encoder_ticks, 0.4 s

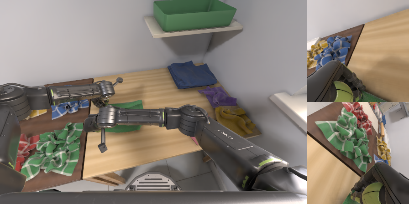R joints 58 -12 -88 80 41 -54 -2, 358 268 839, 31 2 -95, -4 100 0, 0, tips 15 40 126, 20 51 126, 3 52 126, -13 47 122, -28 49 109. L joints 79 39 -108 87 46 -80 120, 543 293 807, 0 0 -100, -54 -84 0, 0, tips 11 -44 123, 23 -51 126, 3 -50 125, -13 -47 122, -28 -49 109. Torso joints 431. Base. Head 0 52. Camera 99 3 1393, 62 0 -79, 0 -100 0
2710,1913,1042,2961,2514,1428,2020,0,15,40,126,20,51,126,3,52,126,-13,47,122,-28,49,109,2943,2493,817,3040,2573,1137,3408,0,11,-44,123,23,-51,126,3,-50,125,-13,-47,122,-28,-49,109,431,0,0,2048,2047,2638

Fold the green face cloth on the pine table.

2710,1914,1042,2965,2514,1426,2022,0,19,74,109,19,33,117,5,42,121,-13,47,122,-28,50,109,2970,2496,798,3053,2590,1137,3410,45,15,-14,125,21,-76,126,4,-74,125,-12,-73,122,-28,-76,109,430,0,0,2048,2047,2638
